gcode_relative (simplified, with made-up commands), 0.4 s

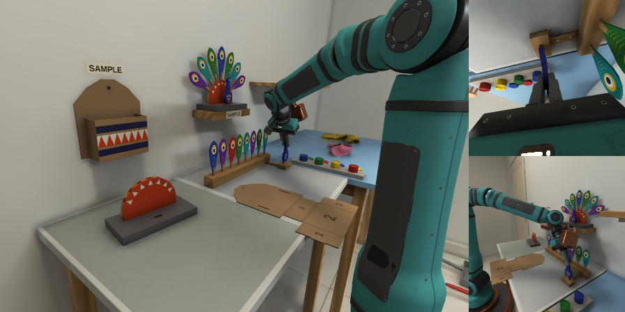R 498 -488 910, 0 -53 -85, 100 0 0, 9. Camera 98 458 1150, 55 -78 -29, -81 -59 4

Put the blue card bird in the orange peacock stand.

G91 G1 X-0.1 Y-0.2 Z11.9 A0.0 B0.0 C0.0 S0.2
